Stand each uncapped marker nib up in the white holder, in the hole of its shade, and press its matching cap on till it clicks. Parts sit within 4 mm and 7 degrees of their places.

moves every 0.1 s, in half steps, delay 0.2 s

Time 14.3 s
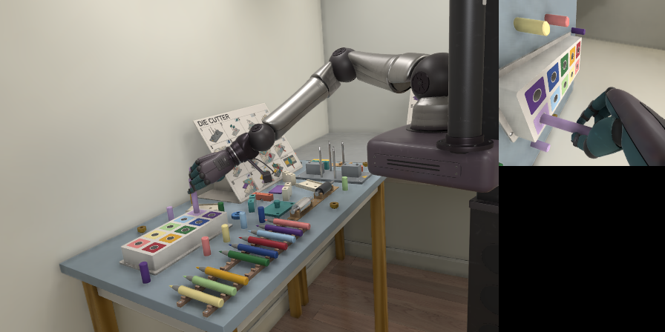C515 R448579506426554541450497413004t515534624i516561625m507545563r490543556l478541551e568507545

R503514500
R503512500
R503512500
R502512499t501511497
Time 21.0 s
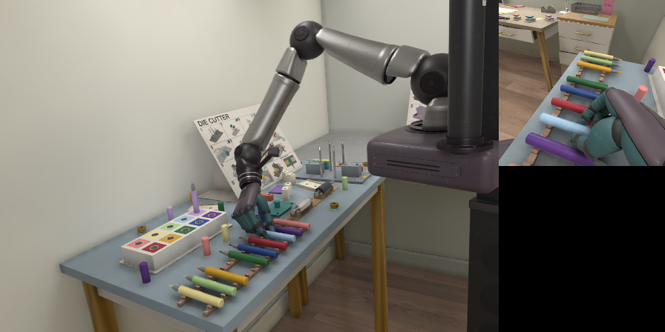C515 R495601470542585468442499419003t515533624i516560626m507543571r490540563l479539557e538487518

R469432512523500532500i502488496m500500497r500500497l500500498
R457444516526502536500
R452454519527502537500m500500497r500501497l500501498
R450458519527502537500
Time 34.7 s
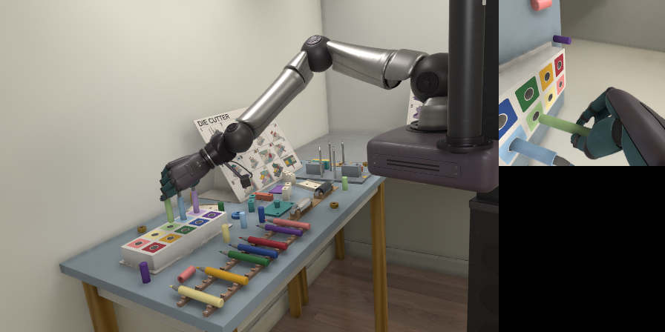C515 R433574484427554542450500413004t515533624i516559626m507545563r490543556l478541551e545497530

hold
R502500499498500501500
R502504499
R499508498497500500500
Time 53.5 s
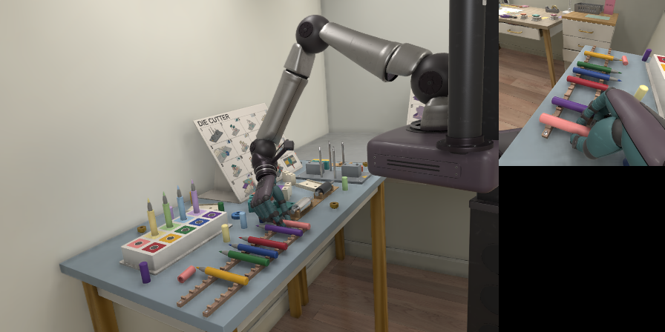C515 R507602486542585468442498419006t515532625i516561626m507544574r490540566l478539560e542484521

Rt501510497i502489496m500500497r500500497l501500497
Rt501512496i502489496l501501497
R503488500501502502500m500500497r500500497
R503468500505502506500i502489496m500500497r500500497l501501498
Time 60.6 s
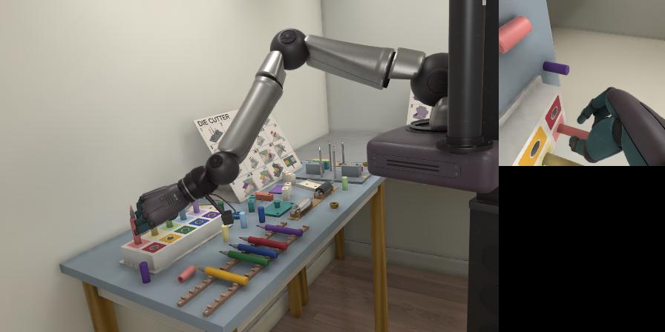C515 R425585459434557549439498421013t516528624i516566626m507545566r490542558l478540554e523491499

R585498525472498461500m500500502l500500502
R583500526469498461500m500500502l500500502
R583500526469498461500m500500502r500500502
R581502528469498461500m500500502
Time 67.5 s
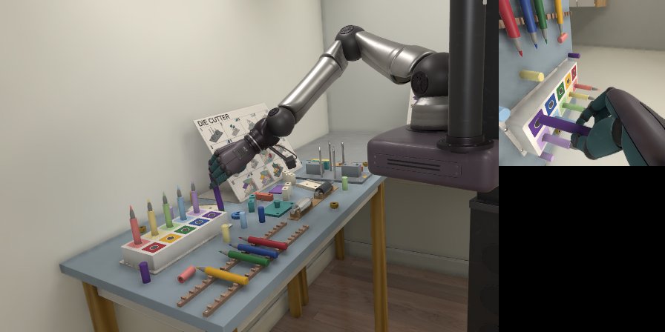C515 R463573495431560540450500414004t515533624i516559626m507545562r490543556l478542551e573492543

hold
hold
hold
hold
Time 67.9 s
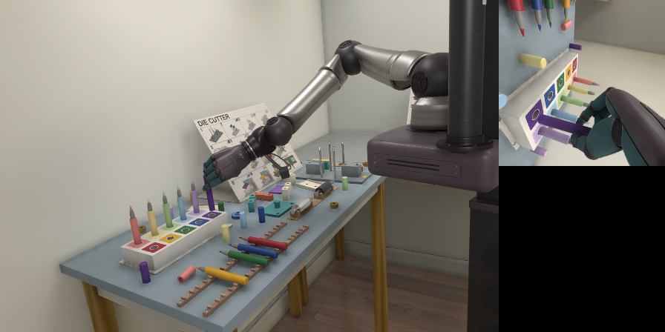C515 R459574497427553543450500414004t515533624i516559626m507545562r490543556l478542551e572502546

R503502500t503511497
R502506499497498502500
R502510499494498505500
R500512500
R501512502495500504500
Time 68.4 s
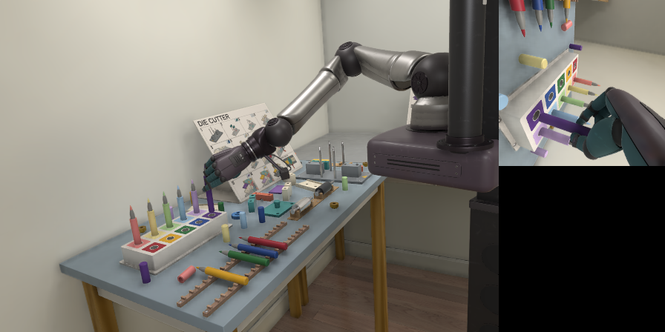C515 R459575497426553542450499413004t517533624i516559626m507545562r490543556l478542551e573503546

R503512500
R502514499
R503514498
R503516498
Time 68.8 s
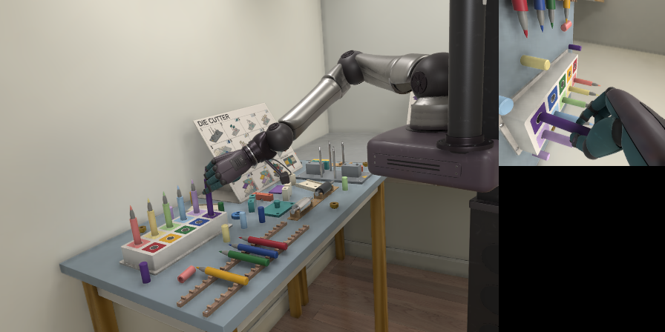C515 R459577497425553540450496413004t517533624i516559626m507545562r490543556l478542551e574509548

R503498500
hold
hold
hold
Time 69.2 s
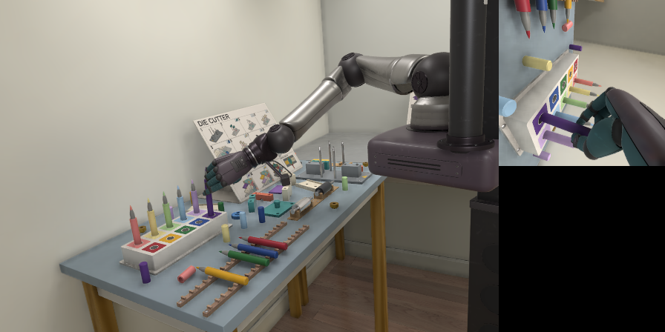C515 R459578497425552540450496413004t515533624i516560626m507545562r490543556l478542551e575511548

hold
hold
R503492498
R503486498
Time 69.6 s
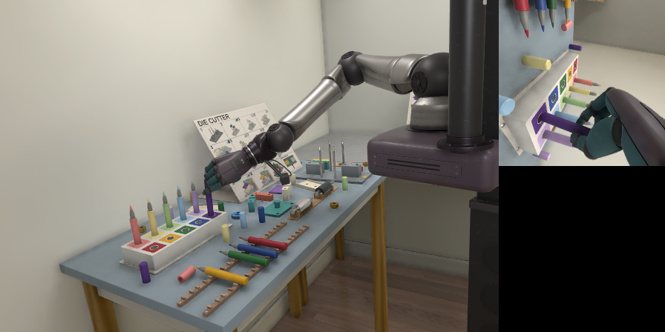C515 R459578497425553540450496413004t516533624i516559626m507545562r490543556l478542551e574510548

R502480499
R502480499
R502484499
hold
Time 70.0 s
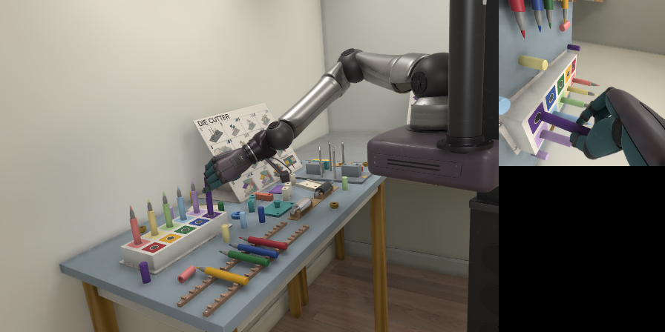C515 R459576497425553540450496413004t517533624i516559626m507545562r490543556l478542551e574508547

hold
Rt500511497i501489496
hold
hold
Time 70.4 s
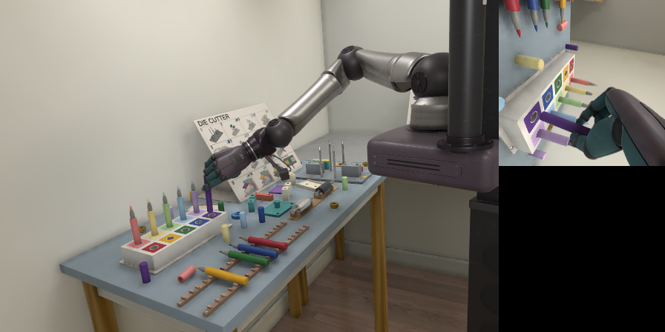C515 R459575497425553540450496413004t517533624i516559626m507545562r490543556l478542551e574506547

R503502500503500498500
R502506499509500496500
R502510499515500494500
R502512499515500494500
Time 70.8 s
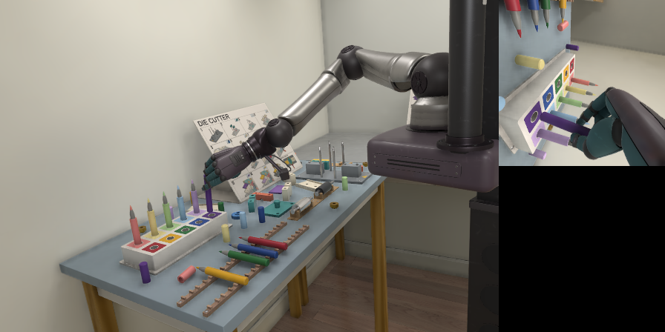C515 R459575497426553541450497413004t516533624i516559625m507545562r490543556l478542551e574506547

R502512499
R503512500
R502512499
R502512499
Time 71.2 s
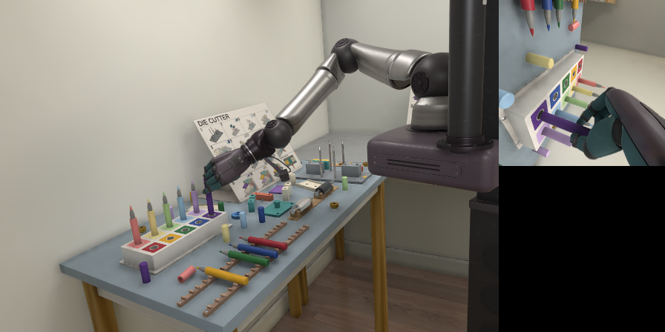C515 R459577497427552545450505413004t516533624i516559625m507545562r490543556l478542551e570501544

R502514499
R503514500
R503514500
R504512499e500522503
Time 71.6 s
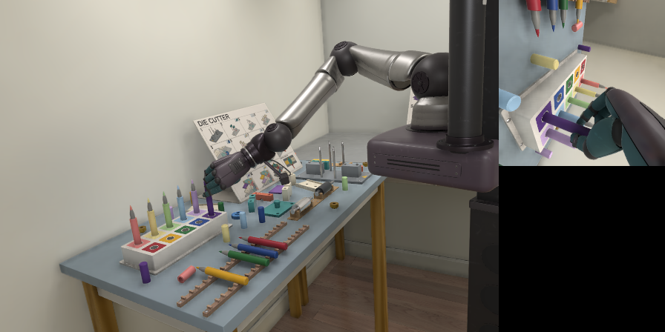C515 R459579497427552545450505413004t516533624i516559625m507545562r490543556l478542551e569502545

R504512499e500522503
R503512500e504522505
R503512500
R502514499
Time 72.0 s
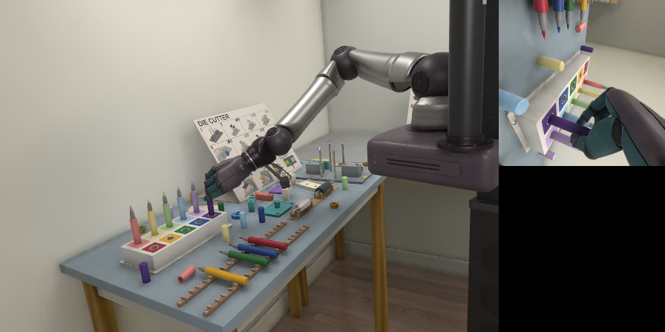C515 R459582497427552545450505413004t516533624i516559625m507545562r490543556l478542551e569506545

R502512499
R502514499
R503512500
R503512500
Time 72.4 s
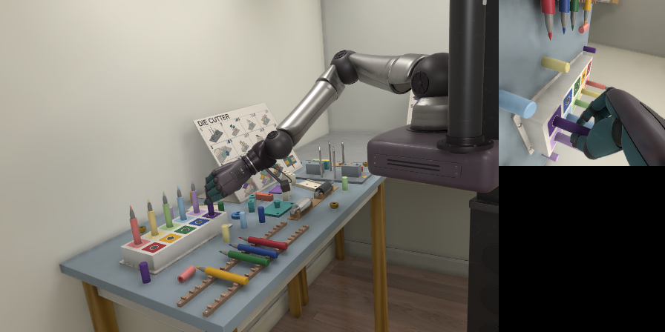C515 R459584497427552545450505413004t516533624i516559625m507545562r490543556l478542551e569509546

R503508500
hold
R502500499
hold
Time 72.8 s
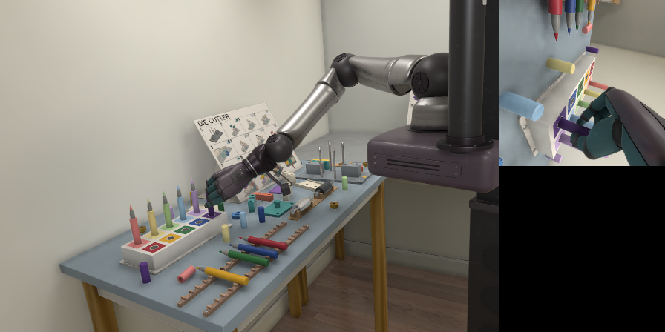C515 R459587497427552545450505413004t516533624i516559625m507545562r490543556l478542551e569511546

hold
Rt500507498i501494498
R503496500t500501500i500499500
R503494500t500498500i500502500
R506492498t500496500i499503500
R521490488t500496500i499504500
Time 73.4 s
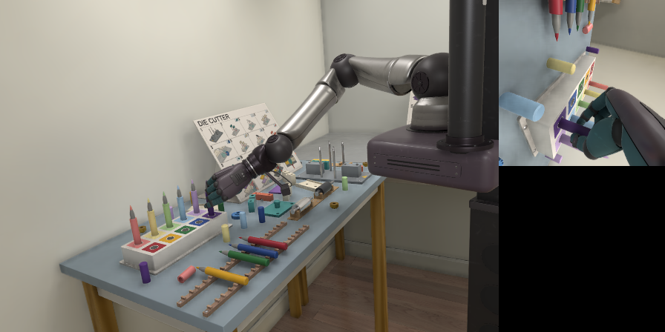C515 R459587497427552545450505413006t516532624i516560626m507545562r490543556l478542551e569511546

R538488478499502498500
R552484463493502490500t500499500i500502500m500500502r500500503l500500502
R555482453487502482500i500501500m500499507r500497506l501498505e497440490
R544486451480500472500m500499505r500499504l500499503
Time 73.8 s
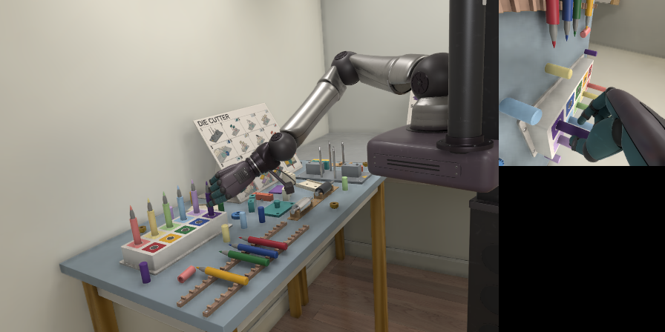C515 R462585495428553545450505413012t516528624i515564626m507545563r490543556l478542551e570509546

R531494453475500466500t499500500m500499508r500498506l501498505
R521498458472502461500r500499505
R518500460471502459500m499500505
R518500460471502459500l500500502
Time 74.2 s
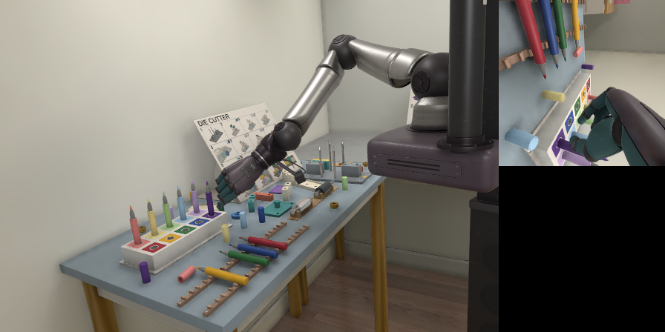C515 R469584487438568538450503413011t515528624i515565626m507543570r490541563l478540556e568498543

R518500460472502461500m500500502
R515500460472502461500m500500501l500500501
R515500460472502461500
R514502461471502459500
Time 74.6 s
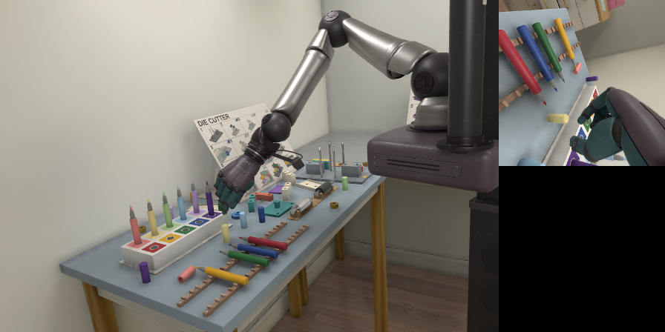C515 R473586479456586525450499414011t515528624i515565626m506543574r490540566l478540559e560481533

R515502462469502461500
R515502462472502461500
R515502462472502461500
R516502461472502461500e452490436
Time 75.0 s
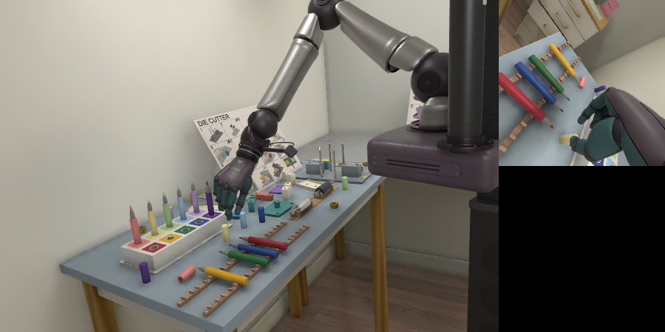C515 R476587472478597509448496415011t515528624i515565626m506543574r490540566l478539559e551470519

R516504461471502459500
R516506461471502459500
R516508461471502459500
R516508461472500461500
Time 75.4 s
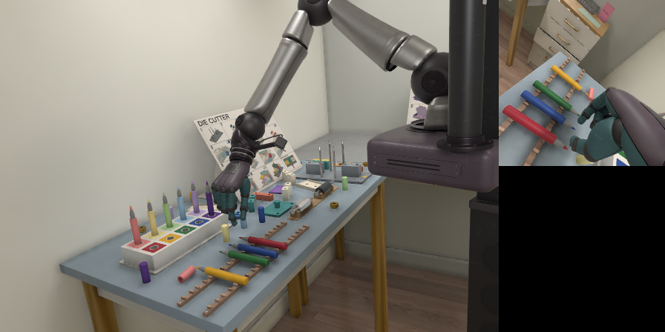C515 R479587465501600492446494416011t515528624i515565626m506543574r490540566l478539559e543468508

R516508461472500461500
R516514464473500463500
R513520471475502466500
R509528479480502472500
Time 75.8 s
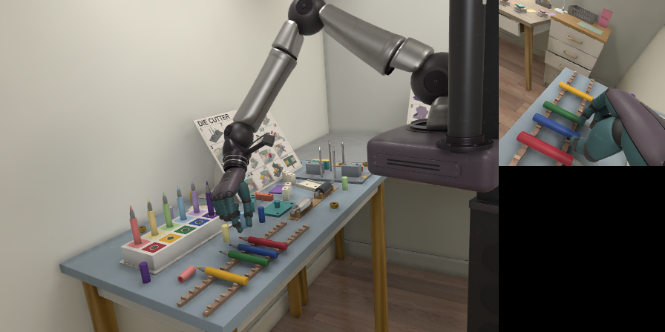C515 R482589457524594475444492418011t515528624i515565626m506543574r490540566l478539559e536473504

R505534489485502479500
R504526495491500487500
hold
hold
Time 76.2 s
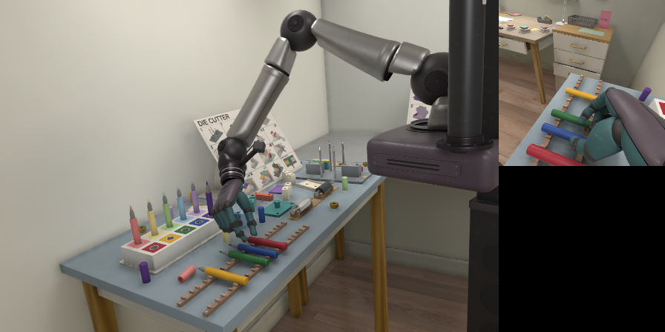C515 R483594453538585464442492419011t515528624i515565626m506543574r490540566l478539559e530482505

hold
R503514500
R503528500
R503538500
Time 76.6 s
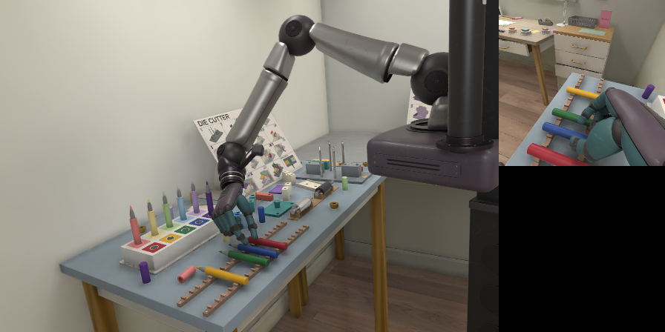C515 R484595453539584463442492419011t515528624i515565626m506543574r490540566l478539559e529485505

R503536500
R503524500
hold
hold
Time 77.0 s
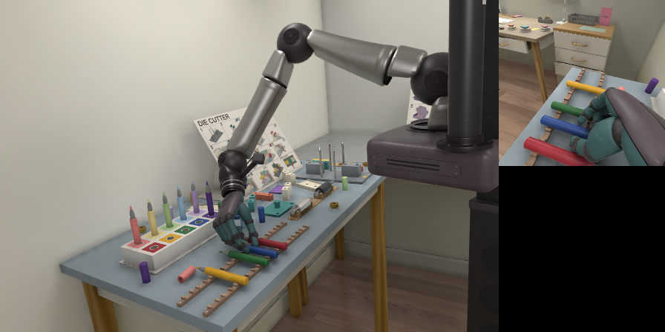C515 R484601453539584463442492419011t515528624i515565626m506543574r490540566l478539559e528489506

hold
Rt500505500i500494500
hold
Rt500505500i501493500
Ri501495500
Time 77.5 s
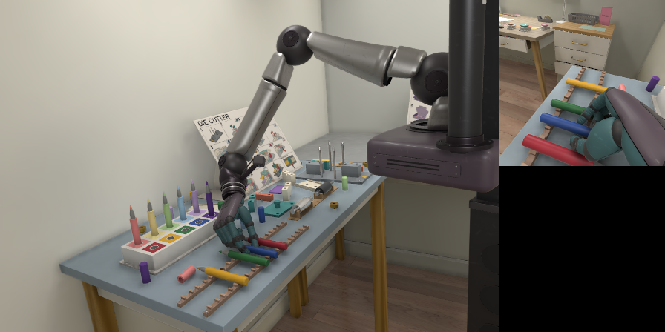C515 R484602453539584463442492419008t515530624i515563626m506543574r490540566l478539559e527490506

Rt500504499i501494498
Rt501509497i501490496m500500497r500501498l501500498
R502496499500500503500t501512496i502488495r500500497
R502478499502500506500m500500497l501500497
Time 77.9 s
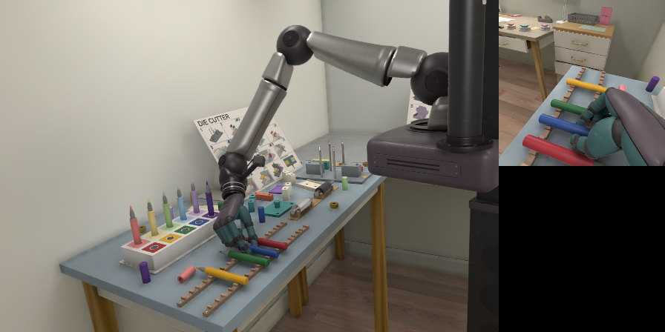C515 R484602453539584463442492419005t515531625i516559626m506543574r490540566l478539559e527490506

R503456500507500510500t502513496m500500497r500500497e516454491
R499436506513500518500m500500497r500500497l500500498e529426486
R495428511518500524500m500500497l500500498e538414485
R487432519522500531500t501512497m500500497r500500497l500500498
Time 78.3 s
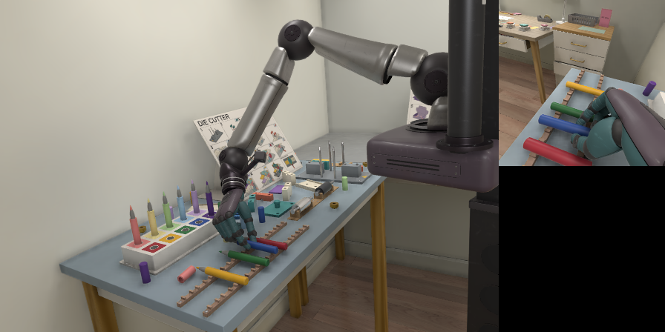C515 R483598454536586465442491419004t515532624i516559625m506544570r490540562l479540556e529487506

R481442526526500536500
R477452529525500539500m500500497r500501497l500501498
R478458531525500539500
R476460532525500539500t502512496m500500497r500501498l500501498
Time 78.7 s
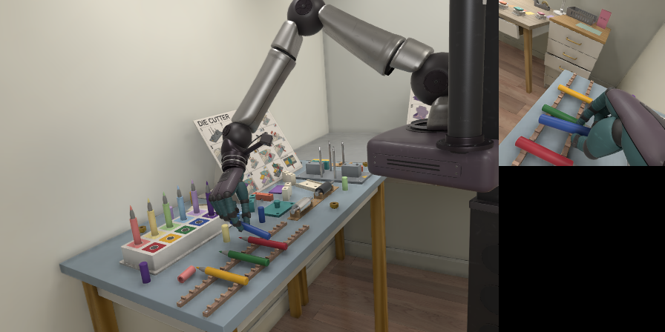C515 R480587457519595477444492418004t515533624i516559625m506544567r490540559l479540554e535473504

R476462532528500539500
R477464529528498539500
R478468531528498539500m500501499r500501499l500501499
R478472531525500539500
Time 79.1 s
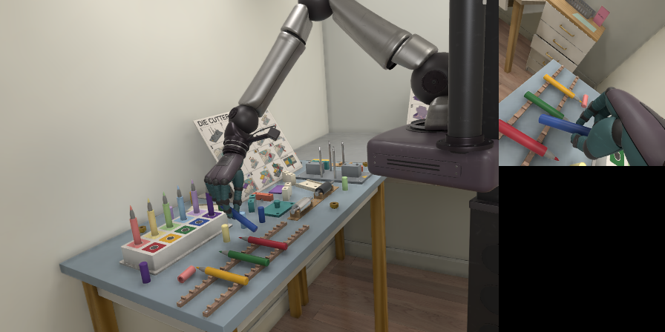C515 R475581463497600493445492417004t515533624i516559625m506544564r490541557l478541552e543465505

R478476531525500539500
R477480529525500539500r499501499
R477484529527500537500
R476486532528500539500
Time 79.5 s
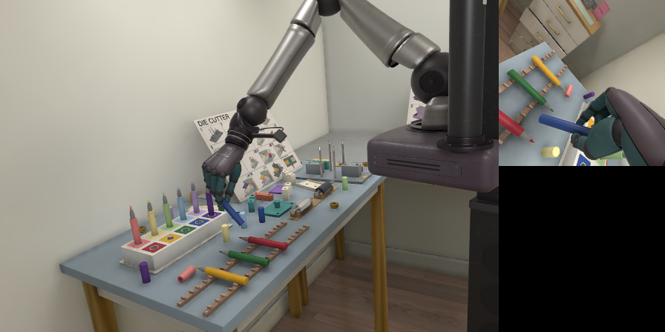C515 R470576469475596508447494415004t515533624i516559625m506545563r490542556l478542551e550462510

R476488532528500539500
R476490532526498540500e531584591
R475490530525500539500e527594586
R473492531525500539500
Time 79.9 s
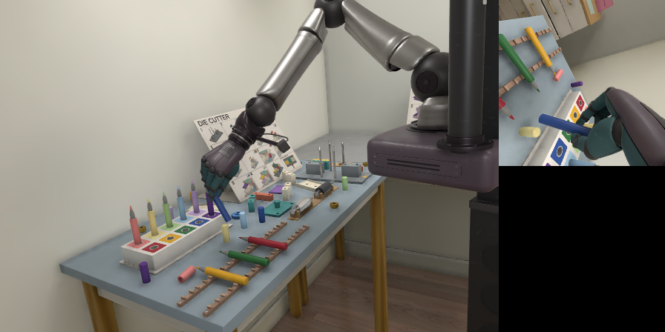C515 R464574475455586524449496414004t515533624i516559625m506545563r490542556l478542551e556469521

R473494531526500540500
R469500532525500539500
R466506532523500535500
R465512527517500527500
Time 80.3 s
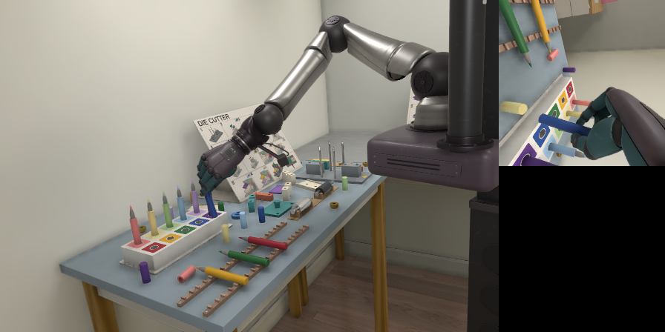C515 R459572481437569535450498414004t515533624i516559625m506545563r490542556l478542551e560485535

R469516522514500519500
R481512514508500511500
R492506506
hold
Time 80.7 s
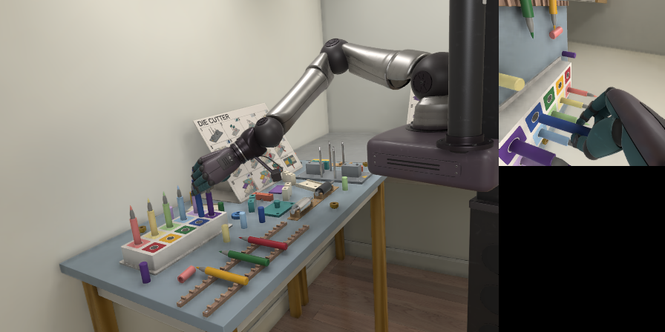C515 R452574486428555542450500413004t515533624i516559625m506545563r490542556l478542551e561500541

hold
hold
R502502499498500501500
R499508498
R499512498497500502500
